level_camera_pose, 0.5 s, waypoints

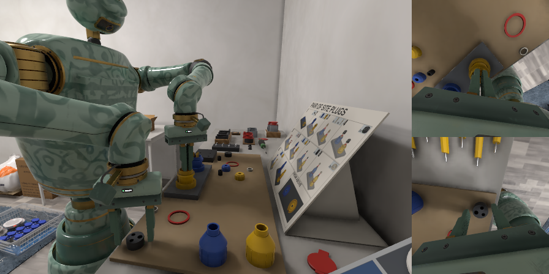R -139 272 344, 0 100 0, -99 0 -16, 49. L -56 212 558, 0 100 0, -91 0 -41, 5. Camera 303, 0 22 98, 100 1 0
R465568336500600500401500484049 L486553390500600500409500459005

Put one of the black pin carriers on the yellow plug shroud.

R465568336501600500401501485000 L486553390500600500409500459020
